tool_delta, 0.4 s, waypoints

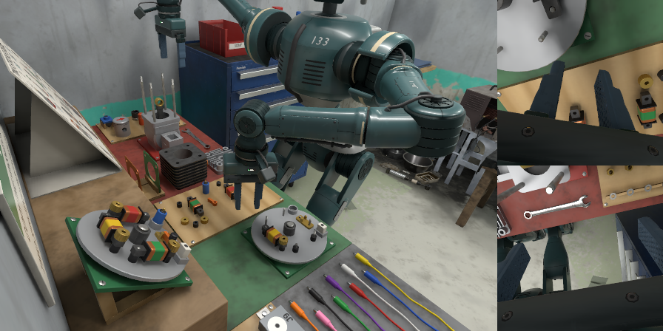R -227 265 1013, 0 100 0, -62 0 79, 110. L 22 456 549, 0 100 0, -99 0 -12, 32. Base. Camera 525, 3 54 84, 100 -5 0

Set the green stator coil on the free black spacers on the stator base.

R500500500 L437616517500499445500 B500500500
